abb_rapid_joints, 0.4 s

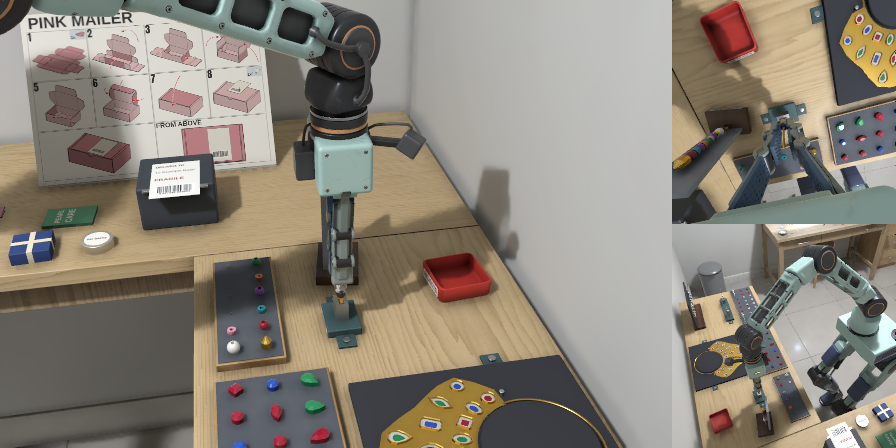R joints 14 42 32 81 -23 65 28, 597 58 92, -1 0 -100, -12 -99 0, 11. Torso joints 322. Base. Camera 404 -637 594, 22 82 -52, 96 -27 -2
MoveAbsJ [14.4,41.7,32.0,80.6,-23.0,64.7,27.7], vmax, fine, tool0;
g_MoveTo 11.4;
Set_torso [322.0];
Set_base [0.0,0.0,0.0];

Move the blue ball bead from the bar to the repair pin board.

MoveAbsJ [14.9,41.2,32.9,80.1,-23.1,65.9,27.7], vmax, fine, tool0;
g_MoveTo 6.1;
Set_base [-0.2,0.2,0.0];
